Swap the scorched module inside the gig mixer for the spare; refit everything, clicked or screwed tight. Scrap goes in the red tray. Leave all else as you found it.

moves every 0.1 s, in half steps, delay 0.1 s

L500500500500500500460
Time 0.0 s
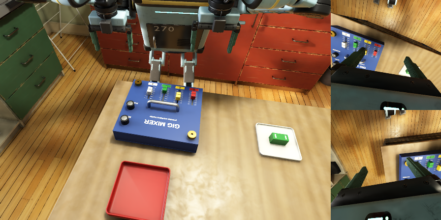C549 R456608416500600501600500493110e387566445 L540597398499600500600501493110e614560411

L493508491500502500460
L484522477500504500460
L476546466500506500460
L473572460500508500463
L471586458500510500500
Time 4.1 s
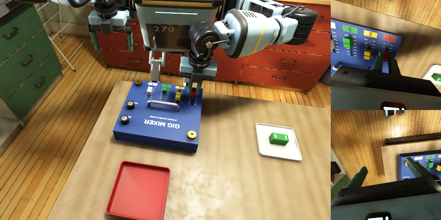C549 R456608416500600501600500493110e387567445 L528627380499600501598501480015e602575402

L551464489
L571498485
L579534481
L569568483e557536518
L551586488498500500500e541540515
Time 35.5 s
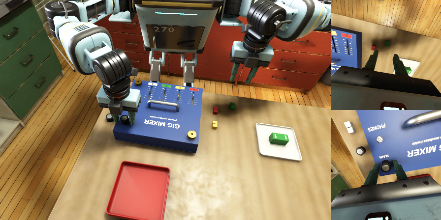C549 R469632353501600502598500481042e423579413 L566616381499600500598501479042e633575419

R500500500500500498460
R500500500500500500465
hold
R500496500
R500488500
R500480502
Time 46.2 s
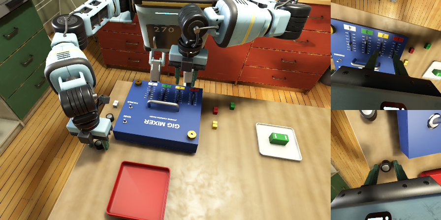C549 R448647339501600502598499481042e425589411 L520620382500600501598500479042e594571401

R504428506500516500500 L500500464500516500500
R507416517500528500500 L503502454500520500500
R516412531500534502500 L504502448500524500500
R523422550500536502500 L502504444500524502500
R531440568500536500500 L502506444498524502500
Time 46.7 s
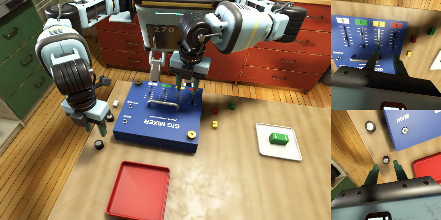C549 R450626344501600501592500461042e420577414 L520620370500600501592501461042e590574400

R536460581500536498500 L502510446498524500500
R542476587502536500500 L502510444500526500500e472504496
R544490591502538500500 L504510444500526500500e474502498
R546502593502538498500e466490524 L504510444498524502500
R544512593502536498500e470492522 L502510446498524502500
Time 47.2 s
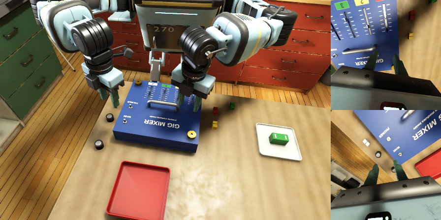C549 R460618364500600501576500435042e410573420 L521622357500600501582501443042e585575399

R544514591502536500500e479494517 L500508444500526500500
R544520591502536500500e487494511 L502510446500524500500
R544522589502536498500 L501508450498522502500
R540520581502534498500 L501506456498520502500
R532516564502526498500 L500504468498514500500
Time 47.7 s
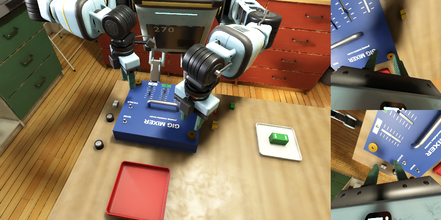C549 R473623391501600501547501412042e405571425 L522625341499600501566502425042e571578398

R519510541500516498500 L501502480498508500500
R509504519500508500500 L501502492500504500500
L500500498
hold
hold
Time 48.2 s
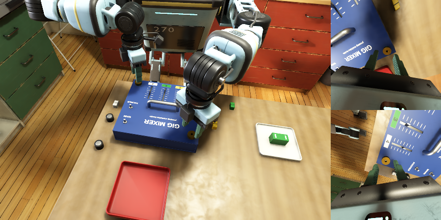C549 R476624398501600501537501407042e405571425 L522625337499600501562501421042e568579399

hold
R500500500502546500500 L500500500498546500500
R500500500502592500500e500486504 L500500500498592500500
R500500500500610500500 L500502500500610502500
R500500500500612500500e502480506 L500500500500612502500
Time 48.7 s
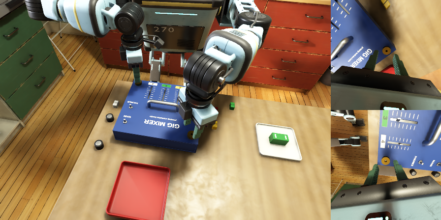C549 R476624398501600502505502400042e405570425 L522625337499600500533501405042e568579399

R500502500502612502500 L500500500498612502500
R500500500502612502500 L500498500498612502500e500494498
R500500500500612500500e502480506 L500500500498612500500
R500502500500608500500 L500502500498608500500
R502514500500580500500 L502516500500580500500
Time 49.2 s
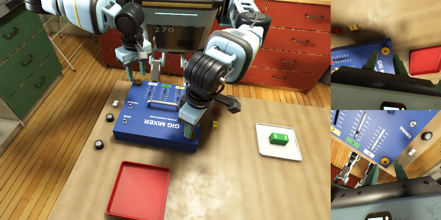C549 R476625398501600502416502445042e405565426 L522625337499600500435500424042e568579399

R504532500500550500500 L506530498500550498500
R504536498500536500500 L504532498498536498500
R502532500500530500500 L500530500498532500500
R500518502500518500500e504500498 L500518500500518500500
R500506502 L500504500500506500500
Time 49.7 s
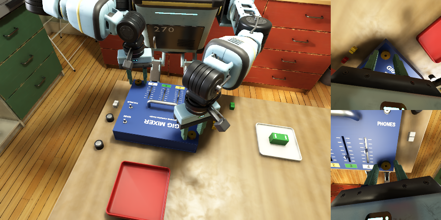C549 R477632398501600501400502496042e406566425 L523632337500600500405500469042e570583398

hold
hold
R500500500500500500460 L500500500500500500460
R500500500500500500460 L500502500500500500460
R500500500500500500468 L500500500500500500465
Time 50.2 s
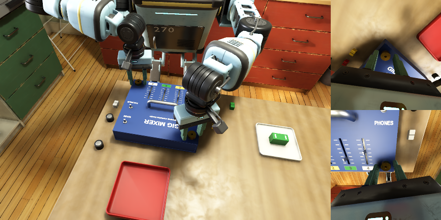C549 R477632398502600501400502497032e406566425 L522632337500600500405500470035e570583398

hold
R500500500500494500500 L498500500500492500500
R500500500500462500500 L498500500500452500500
R500500500498426500500 L498500500500412500500e500494502
R500500498498410498500 L498500500500392500500
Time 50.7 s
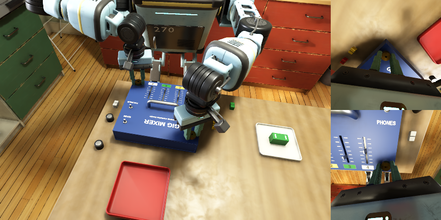C549 R477632398501600501401501485024e406566425 L523632337501600500410500456024e570583398

R500500498498408498500 L498500500500388500500
R500500498498408498500e496510500 L498500500500388500500
R500500498498406498500 L498500500500388500500
R500500498500406498500 L498500500500388500500
R500500498500408498500 L498502500500388500500e502498500
